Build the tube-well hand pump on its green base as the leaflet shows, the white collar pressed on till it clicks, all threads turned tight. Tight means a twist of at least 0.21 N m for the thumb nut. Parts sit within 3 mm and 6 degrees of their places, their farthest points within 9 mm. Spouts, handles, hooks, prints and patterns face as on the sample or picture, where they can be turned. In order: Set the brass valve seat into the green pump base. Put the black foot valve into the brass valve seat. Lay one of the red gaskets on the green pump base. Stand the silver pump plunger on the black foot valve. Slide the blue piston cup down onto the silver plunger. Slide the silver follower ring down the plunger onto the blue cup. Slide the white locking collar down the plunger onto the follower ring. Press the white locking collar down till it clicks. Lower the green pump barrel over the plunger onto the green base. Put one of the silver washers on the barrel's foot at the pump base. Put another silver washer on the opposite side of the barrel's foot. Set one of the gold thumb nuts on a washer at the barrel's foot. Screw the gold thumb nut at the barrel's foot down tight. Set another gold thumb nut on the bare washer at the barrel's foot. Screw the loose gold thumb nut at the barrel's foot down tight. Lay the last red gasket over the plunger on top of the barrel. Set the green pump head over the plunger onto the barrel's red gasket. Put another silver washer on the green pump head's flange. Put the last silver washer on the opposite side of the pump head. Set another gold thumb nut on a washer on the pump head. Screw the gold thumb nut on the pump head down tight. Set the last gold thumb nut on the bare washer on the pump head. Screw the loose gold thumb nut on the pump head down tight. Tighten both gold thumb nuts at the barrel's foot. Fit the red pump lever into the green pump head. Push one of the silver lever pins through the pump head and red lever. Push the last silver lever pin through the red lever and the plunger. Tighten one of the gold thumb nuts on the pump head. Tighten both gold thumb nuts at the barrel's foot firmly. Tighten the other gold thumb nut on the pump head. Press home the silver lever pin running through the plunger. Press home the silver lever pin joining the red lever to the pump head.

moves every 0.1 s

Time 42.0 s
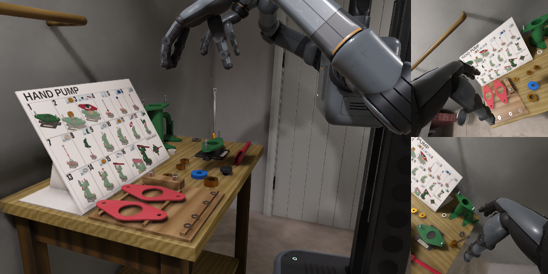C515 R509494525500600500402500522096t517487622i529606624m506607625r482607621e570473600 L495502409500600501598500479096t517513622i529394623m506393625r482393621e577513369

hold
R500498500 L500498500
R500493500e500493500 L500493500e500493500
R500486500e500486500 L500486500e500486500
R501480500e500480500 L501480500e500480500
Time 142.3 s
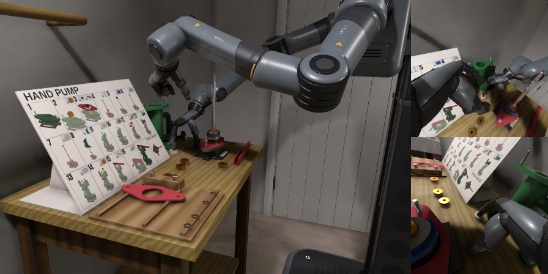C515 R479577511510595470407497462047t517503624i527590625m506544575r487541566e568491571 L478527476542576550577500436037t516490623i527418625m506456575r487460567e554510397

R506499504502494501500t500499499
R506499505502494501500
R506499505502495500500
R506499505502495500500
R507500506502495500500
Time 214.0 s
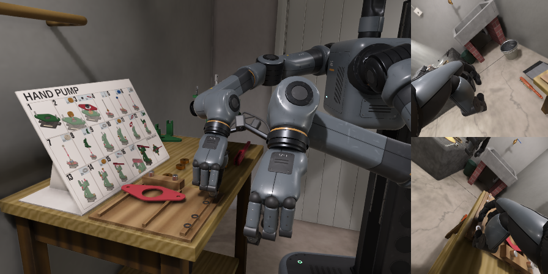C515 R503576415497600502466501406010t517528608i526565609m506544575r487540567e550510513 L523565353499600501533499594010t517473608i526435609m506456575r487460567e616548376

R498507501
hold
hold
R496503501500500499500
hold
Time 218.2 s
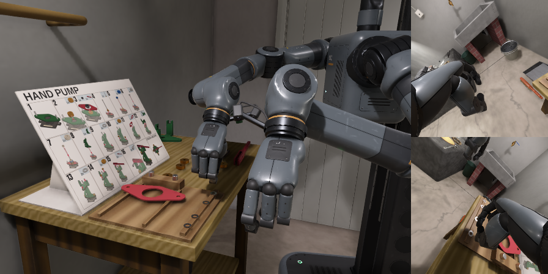C515 R502567413496600502466500406000t517539607i524550609m506544569r487541561e550502512 L522559353500600501533499594010t517473608i526435609m506456575r487460567e616542376

R500480500e500479500 L500479500e501479500
R500486500e501485499 L500486500e501483500
hold
hold
hold
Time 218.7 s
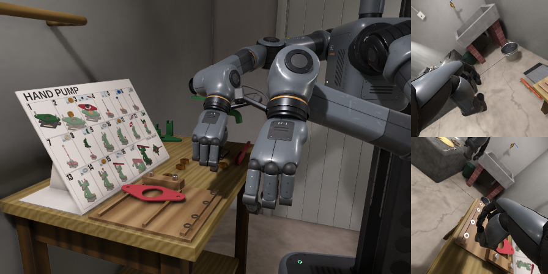C515 R502561413497600502466501406000t517539607i524550609m506544569r487541561e550496511 L522553353500600501533499594010t517473608i526435609m506456575r487460567e616536376

hold
R500499500 L500499500
Ri500498499 L501499495
Rt500498500i500503500m500500502r500500502 L506500481
Rt500492500i501510500m500500504r500499504 L510500468
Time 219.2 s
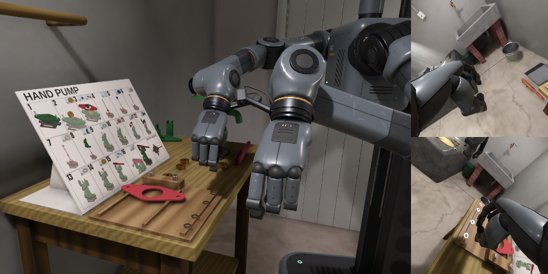C515 R502561413496600502466500406000t517539607i524551609m506544569r487541561e550496511 L523553349500600501533499594010t517473608i526435609m506456575r487460567e617535376

Rt500488501i501514500m500500505r500499505 L511500462
Rm500500504 L510500467
L506500481
Rt500498500
hold
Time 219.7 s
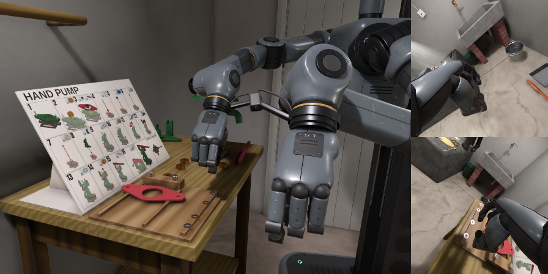C515 R502561413496600502466500406010t517528608i526565609m506544575r487540566e550496511 L527553336500600502533499594010t517473608i526435609m506456575r487460567e620534376

hold
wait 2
R501499500
R502498497499499500500
R505495493497497500500
R508492489494495500500e499500501
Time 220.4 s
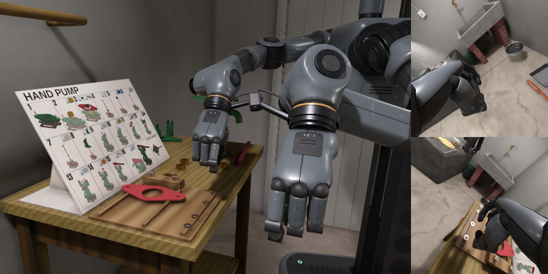C515 R503560412496600500468499405011t517527608i526565609m506544575r487540566e550496511 L527553336500600501533499594010t517473608i526435609m506456575r487460567e620534376

R510489486492493500500e499499502
R512485482490492500500e500500502
R512482479488492500500e500501500
R512479478486492501500e499502501
R511476477485493502500e500501503
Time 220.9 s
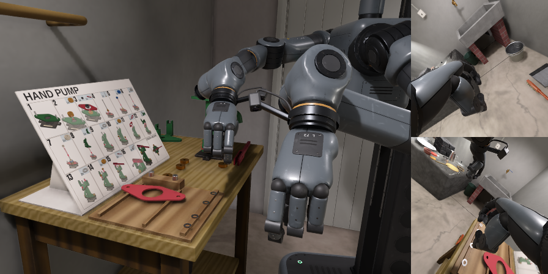C515 R509552401497598480482480404011t517527608i526565609m506544575r487540566e550496512 L527553336500600501533499594010t517473608i526435609m506456575r487460567e620534376

R509473478484495502500e499501502
R506473479484496503500e499501501
R501474481484498504500e500502503
R496476484485501504500e499501502
R492479487487503504500e500502501
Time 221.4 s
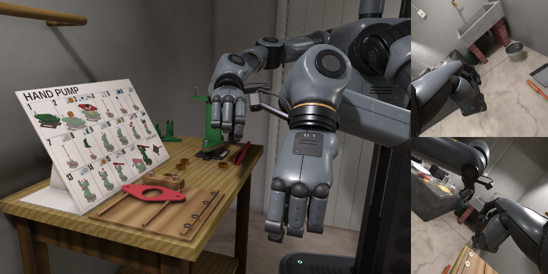C515 R511537389493588454490453412011t517527608i526565609m506544575r487540566e550496512 L527553336500600501533499594010t517473608i526435609m506456575r487460567e620534376

R489485492490505504500e500503503
R487492496493507504500e499503503
R485500499497509503500e500501503
R486508503501509502500e500501502
R488516507504508501500e500502502
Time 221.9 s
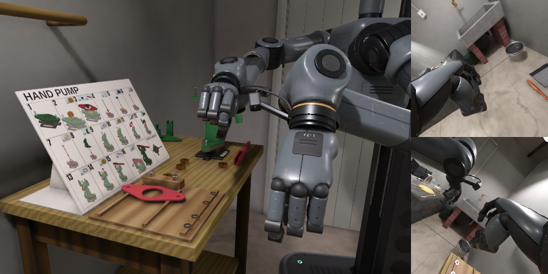C515 R503535387481583447482444419011t517527608i526565609m506544575r487540566e549496513 L527553336500600501533499594010t517473608i526435609m506456575r487460567e620534376

R490522510507508500500e499502503
R488525515510508498500e498500502
R487526521514509496500e498496503
R486524525516509495500e499493504
R491523526516508494500e498494502
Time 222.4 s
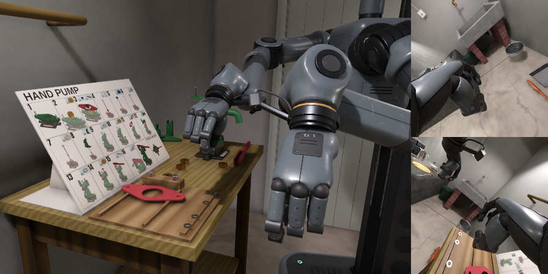C515 R496548397479592468466462414011t517527608i526565609m506544575r487540566e549496515 L527553336500600501533499594010t517473608i526435609m506456575r487460567e620534376

R497523526516505493500e499493503
R503521525515503492500
R508518522514501492500
R510515518512499493500
R510512515509498494500
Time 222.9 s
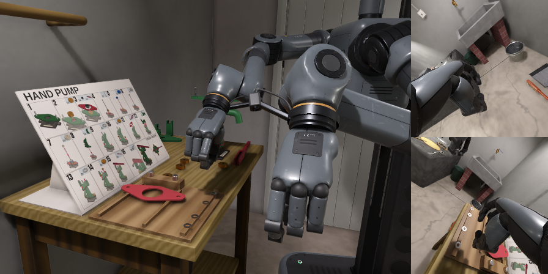C515 R498559410491599493459490409011t517527608i526565609m506544575r487540566e548493516 L527553336500600501533499594010t517473608i526435609m506456575r487460567e620535376

R509509513507498494500
R507506509505499495500e500497500
R505503505504499497500e501497498
Re501498498
hold
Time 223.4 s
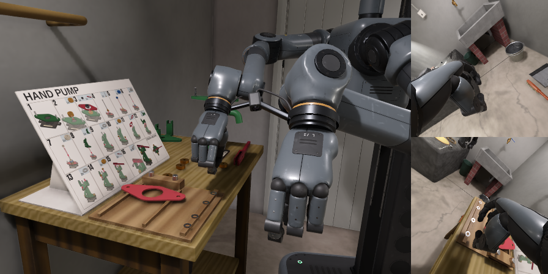C515 R502562414499600502461501408011t517527608i526565609m506544575r487540566e548492516 L527553336500600501533499594010t517473608i526435609m506456575r487460567e620534376

hold
R500500501
hold
Re500494497
R500501500e502486495
Re502481493
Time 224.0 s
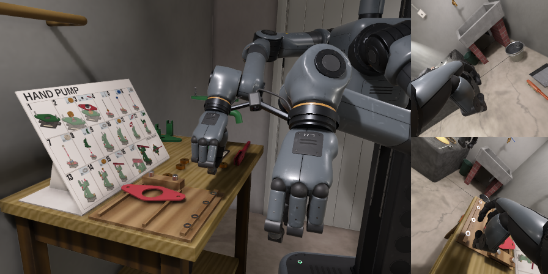C515 R502562415499600502461501408011t517527608i526565609m506544575r487540566e548489515 L527553336500600501533499594010t517473608i526435609m506456575r487460567e620534376

Re502484494
Re502490495 Le500499500
R500500501
hold
hold
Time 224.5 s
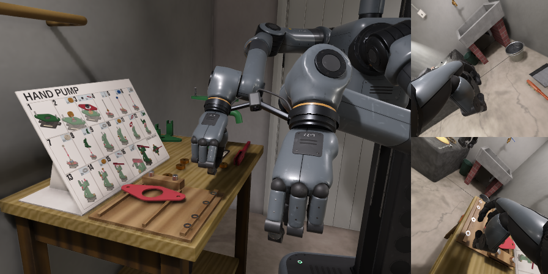C515 R502562415498600501461501408011t517527608i526565609m506544575r487540566e549485513 L527553336500600501533499594010t517473608i526435609m506456575r487460567e620534376

hold
R500509500500501500500e500509501
R500519500500502500500e500519500 Le501498499
R501523499500502500500e501524499
R500521500500502501500e502520501
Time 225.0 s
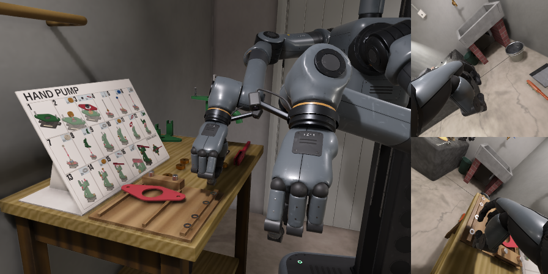C515 R502568415499600502459501409011t517527608i526565609m506544575r487540566e549491513 L526553336500600501534499594010t517473608i526435609m506456575r487460567e620534376

R500514500e502514501
R500505500500501500500
R500500500
hold
hold
R500505501e500509501
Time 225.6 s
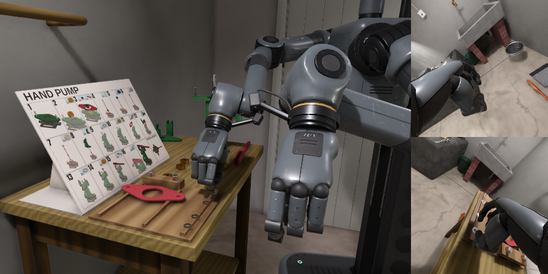C515 R502572415498600502457501410011t517527608i526565609m506544575r487540566e549495513 L527553336500600501533499594010t517473608i526435609m506456575r487460567e620534376

R500511501e502515503
R501513500
R500510500
R500506500
R500502500
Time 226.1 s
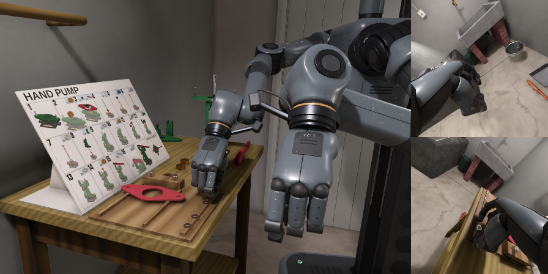C515 R502577415498600502457501410011t517527608i526565609m506544575r487540566e550500513 L527553336500600501533499594010t517473608i526435609m506456575r487460567e620534376

hold
hold
Rt500505500i499495500
hold
hold
Ri499496500
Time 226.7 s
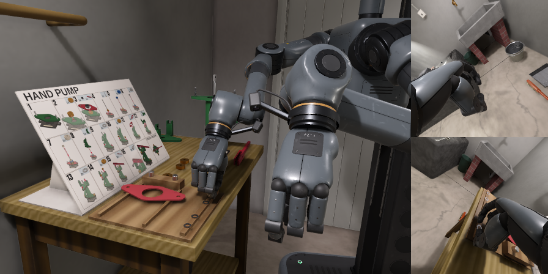C515 R502577415498600502457501410005t517531607i525561608m506544575r487540566e550501513 L527553336500600501533499594010t517473608i526435609m506456575r487460567e620534376

Ri499496500
Rt500501500i499496500
Rt500503500i499496500
Rt501500499i500499499
Rt501503498i500497498m500500497r500500498
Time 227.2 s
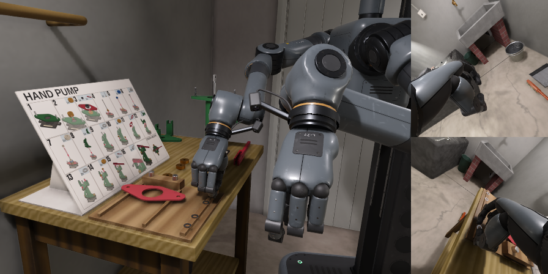C515 R502577415498600502457501410002t517532608i525557609m506544575r487540566e550501513 L527553336500600501533499594010t517473608i526435609m506456575r487460567e620534376

Rt501505498i500496497r500500497
Rt501505498m500500497
Rt501506498i500495498m500500497r500500497
Rm500500497r500500497
Rm500500497
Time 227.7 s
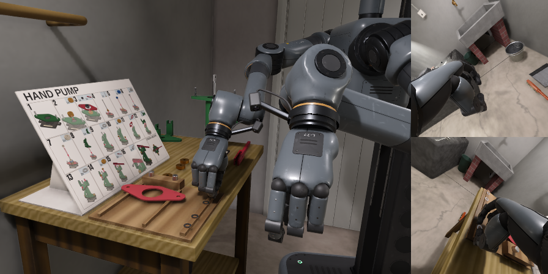C515 R502577415498600502457501410002t517532607i525557609m506544570r487540562e550501513 L527553336500600501533499594010t517473608i526435609m506456575r487460567e620534376

Rm500500497r500500497
R500495501
R501483502499501500500m500500497r500501497
R503468504498503500500
R506455508498505501500i500494497m500500497r500501498
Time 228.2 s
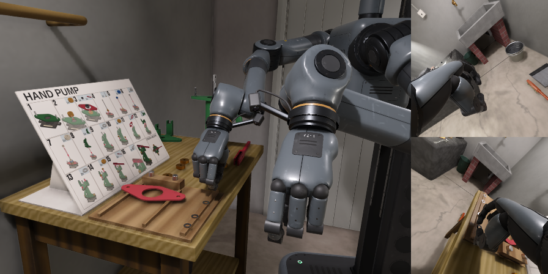C515 R503570415498600500456500410002t517533607i525557609m506544566r487541558e548496517 L527554336500600501533499594010t517473608i526435609m506456575r487460567e620534376

R507448512498506501500e488464527
R506446516498506500500e491463530
R504448521498506500500m500501499r500501499e494465532
R503449525498506500500
R501450528498506500500 L495501507
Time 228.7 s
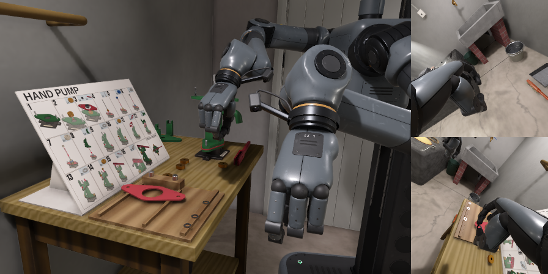C515 R505543424496600496446495416002t517532607i525557609m506545564r486542557e543478533 L527554336500600501533499594010t517473608i526435609m506456575r487460567e620534376

R500452532498506500500 L485504518
R499455535499506500500 L476507528
R497458539499506500500e507474539 L470508535
R496461541498505500500 L467507539
R496463543498505500500 L466506540
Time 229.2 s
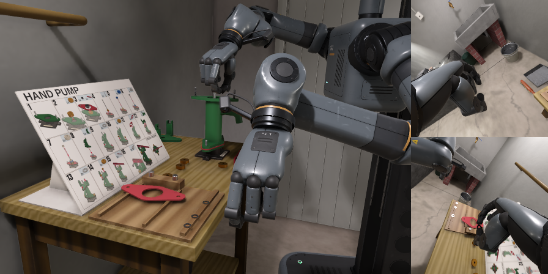C515 R505519443494600492437490423002t517532607i525557609m506545563r486542556e546465554 L514557351500600501533499594010t517473608i526435609m506456575r487460567e610536376

R495466546499506500500 L466507540
R494469548499506500500 L467508539e467503504
R493472549499505500500e520488540 L469513537
R493475550498505500500e523490540 L470520535
R493478551498505500500 L475526530
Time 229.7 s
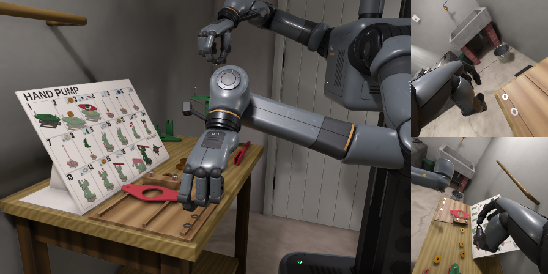C515 R502502468492599489430487430002t517532607i525557609m506545563r486542556e556459576 L497564372500600501533499594010t517473608i526435609m506456575r487460567e592538379

R492482553499505500500 L482530522
R492485554499505500500 L490524513500501500500
R493490555499505500500e530501534 L496512505
R494495555498505500500e532502532
R494501556498506500500e533504529
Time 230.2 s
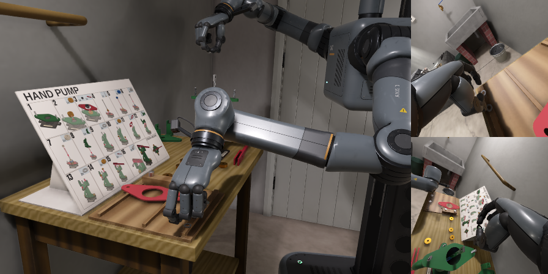C515 R498495498490599486423484438002t517532607i525557609m506545563r486542556e572460596 L492573378501600501534499594010t517473608i526435609m506456575r487460567e588541383

R494508554499505500500
R495517553499505500500
R498527547498505500500
R501537539498505501500
R504545529499505501500
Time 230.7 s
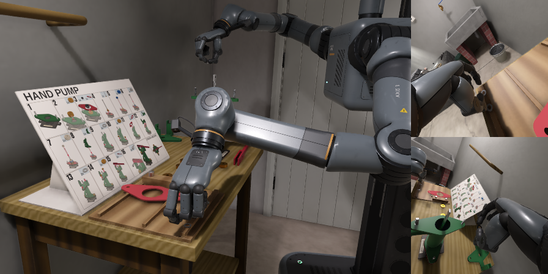C515 R497507524488598484418481446002t517532607i525557609m506545563r486542556e588466608 L492573378500600501534499594010t517473608i526435609m506456575r487460567e588541383

R507551518499505500500
R510554506499505500500
R512555497498504501500
R513554490498504501500e495527504
R514552486498504501500e492531502
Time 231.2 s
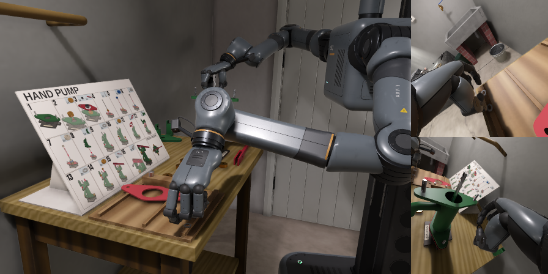C515 R502536527486597483414479454002t517532607i525557609m506545563r486542556e591477612 L492573378500600501534499594010t517473608i526435609m506456575r487460567e588541383

R515550482498504501500
R515549479498504501500
R512543481499504501500
R508531487499503501500
R504520493
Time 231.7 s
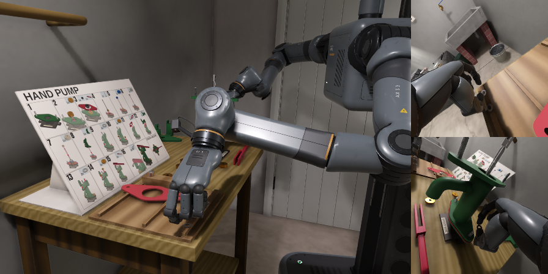C515 R509560518484597481411477460002t517532607i525557609m506545563r486542556e586498611 L492573378500600501534499594010t517473608i526435609m506456575r487460567e588541383

R501511497
R500506499
hold
hold
hold
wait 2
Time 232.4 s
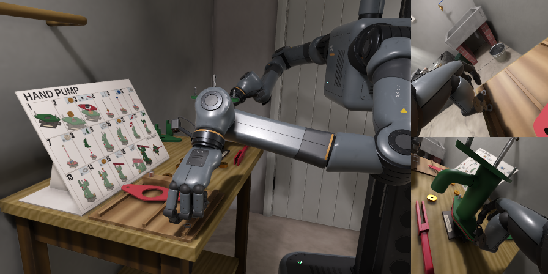C515 R509563517483597481411477460002t517532607i525557609m506545563r486542556e586501610 L492573378500600501534499594010t517473608i526435609m506456575r487460567e588541383

R501502501
R501503501
R501503501
R500502500
R500502499
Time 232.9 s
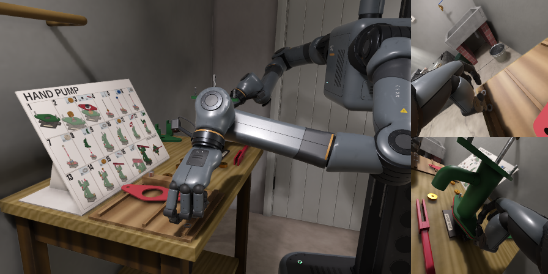C515 R510564517483597481411477460002t517532607i525557609m506545563r486542556e586501610 L492573378500600501534499594010t517473608i526435609m506456575r487460567e588541383

hold
R500501500
hold
R499501500
Rt501503499i500495497
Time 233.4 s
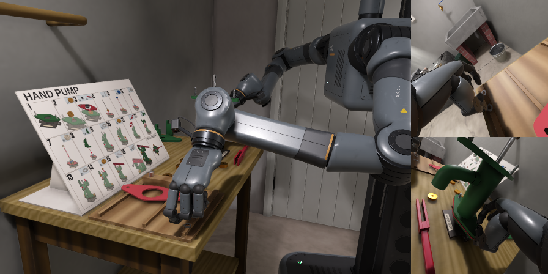C515 R509565517483597481411477460002t517532607i525557609m506545563r486542556e586502610 L492573378500600501534499594010t517473608i526435609m506456575r487460567e588541383

R499501499t501501500i500497498m500500501r500500501
R499500499m500499503r500500502
R499500499r500499503
R499500500t500503499m500499503
R499500500501500499500
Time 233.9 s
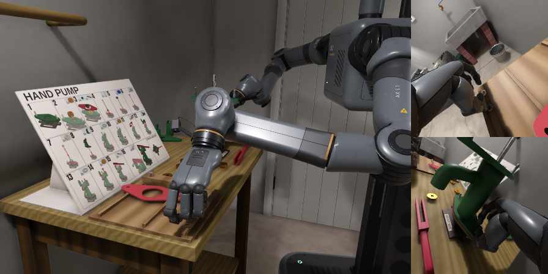C515 R509565517484597481411477460002t517531608i525556608m506544567r487542559e586502610 L492573378500600501534499594010t517473608i526435609m506456575r487460567e588541383

R500501500501500498500
R501501500501499497500i500497499r500500501
R501502501502499497500t501504498
Rr500501500
Rm500500499r500500499
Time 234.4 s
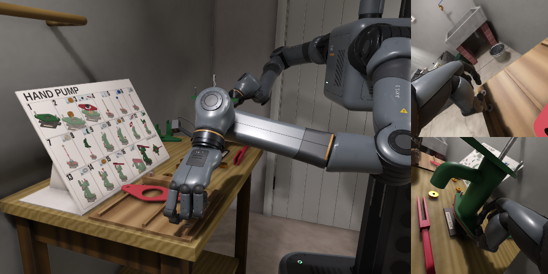C515 R509566517487598483411482459002t517532608i525557609m506544567r487542560e584500609 L492573378500600501534499594010t517473608i526435609m506456575r487460567e588541383

R501500500500500499500
Ri500496498r500500499
Rm500501499
R500500500t501504499
R500502500502500496500i500495497m500501499r500500499e492491497
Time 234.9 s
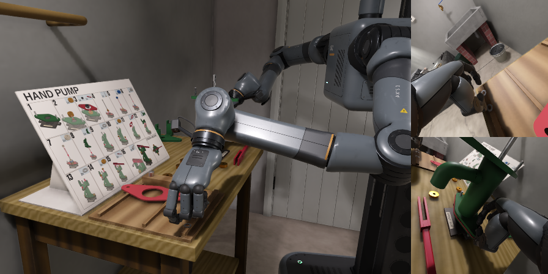C515 R509566517489598484410483459002t517532608i525557609m506545566r487542559e584500609 L492573378500600501534499594010t517473608i526435609m506456575r487460567e588541383

R499504500504499492500m500500499
R499505500505499491500
R499505499504499492500m500500499r500501499
R500502500502499495500t501505498m500500499
R500500500501500498500r500501499
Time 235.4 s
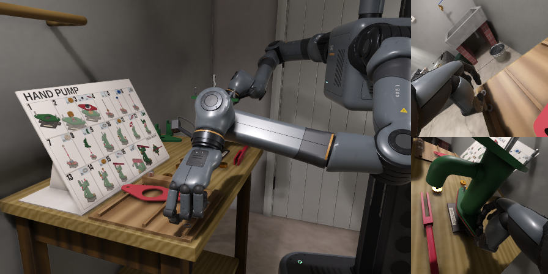C515 R509568517502599490410497457002t517532608i525556609m506545564r486543557e577494606 L492573378501600501534499594010t517473608i526435609m506456575r487460567e588541383

Rm500500499
hold
Rt501504498i500496498
Rt500501499i500499499
Rt500499500i500501500m500500501
Rt500498500i500502500
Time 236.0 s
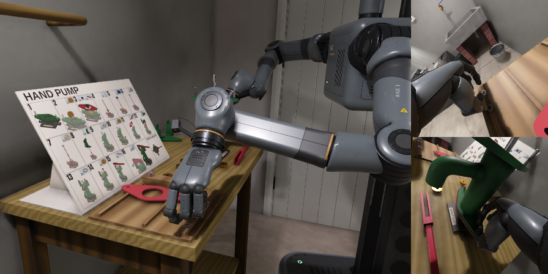C515 R509568517502599490410498457002t517532608i525557608m506545564r486543557e577494606 L492573378500600501534499594010t517473608i526435609m506456575r487460567e588541383

Rt500497500i500503500
Rt500495500i501507500m500499503r500499503
Rt500494500i501509500m500500506r500498506
Rt500496500m500500506r500497507
Rm500500506r500498506
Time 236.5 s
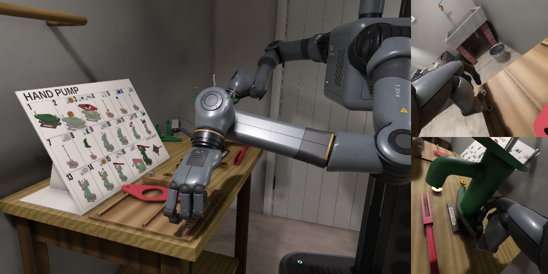C515 R509568517502599490410497458013t517526608i526566608m506544570r487541562e577494606 L492573378500600501534499594010t517473608i526435609m506456575r487460567e588541383

Rm500499505r500499504
hold
Rm500500502
R500499500r500500501
R500496500
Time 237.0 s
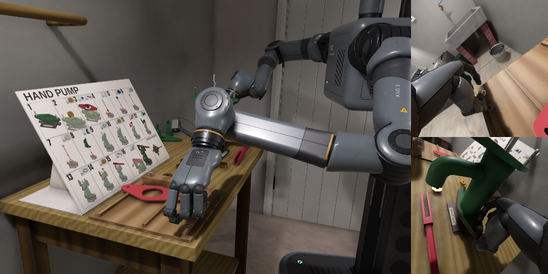C515 R509568517502599490410498458014t517525608i526567609m506544575r487540566e577494606 L492573378500600501534499594010t517473608i526435609m506456575r487460567e588541383

R500491500
R500485500
R501481500
R501486500
hold
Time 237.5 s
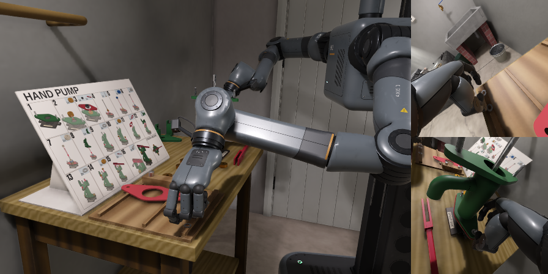C515 R509561517502599490409497458014t517525608i526567609m506544575r487540567e578490607 L492573378500600501534499594010t517473608i526435609m506456575r487460567e588541383

hold
hold
hold
L501506499
L501512499
L501513499
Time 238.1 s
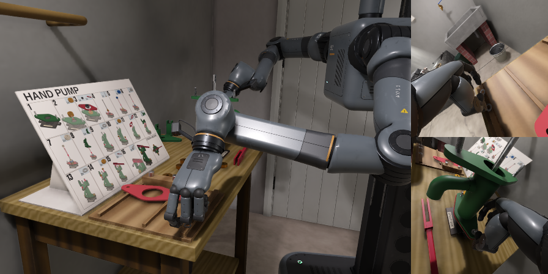C515 R509561517502599490409497458014t517525608i526567609m506544575r487540567e578490607 L492576378500600501534499594010t517473608i526435609m506456575r487460567e589542383

L500510500
L500506500
hold
hold
hold
Lt500495500i500505500
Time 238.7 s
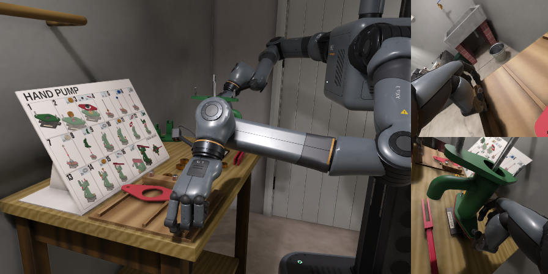C515 R509561517502599490409497458014t517525608i526567609m506544575r487540567e578490607 L492578378500600501534499594010t517472608i526435609m506456575r487460567e589542384

L500502500500499500500
hold
Li500505500
hold
Lt500499500i500504500
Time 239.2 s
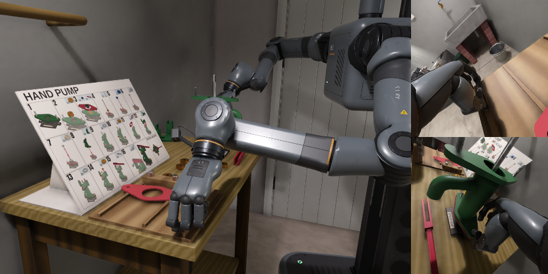C515 R509561517502599490409497458014t517525608i526567609m506544575r487540567e578490607 L492578378500600501533499594002t517468607i525442609m506456575r487460567e589542384

Lt500502500i500500501
Lt500499499i500502499m500500498r500500499
Lt501497498i500504497m500500497r500500497
Lt501494498i500506497
Lm500500497r500500497
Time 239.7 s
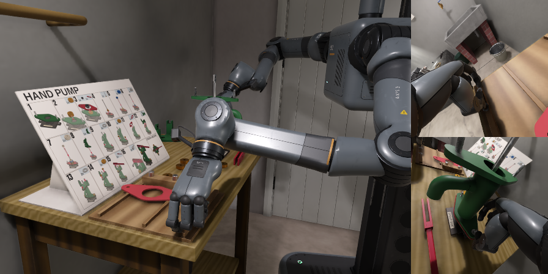C515 R509561517502599490409497458014t517525608i526567609m506544575r487540567e578490607 L492578378500600501533499594002t517468607i525443608m506456573r487460564e589542384

Lm500500497r500500497
Lm500500497r500500497
Lm500500497r500500497
hold
L500498501500501500500m500500497r500500497
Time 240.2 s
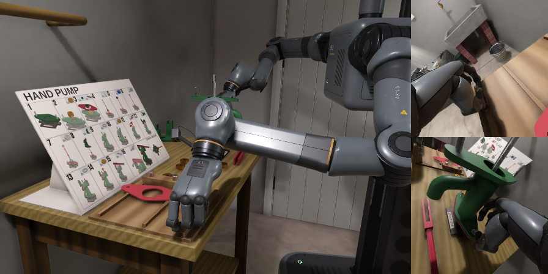C515 R509561517502599490409497458014t517525608i526567609m506544575r487540567e578490607 L492578378500600501533499594002t517468607i525443608m506456569r487460560e589542384

L499491502501503500500
L497485507500507501500m500500497r500499498
L495484515500513502500
L494487521500517502500
L494488524501518502500m500499498r500499499
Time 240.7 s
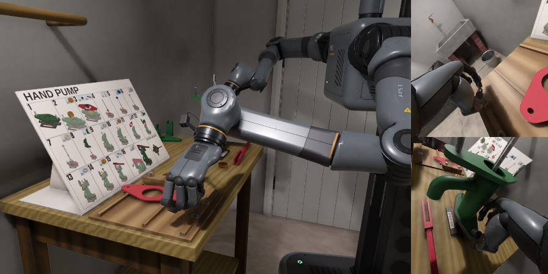C515 R509561517502599490409497458014t517525608i526567609m506544575r487540567e578490607 L489571385498600502552500585002t517468607i525443609m506456565r487459558e590541382

L495489527501519503500e505495494
L496490529501519503500e506495493
L497491530501519503500
L498491531501519503500
L498492532501519503500
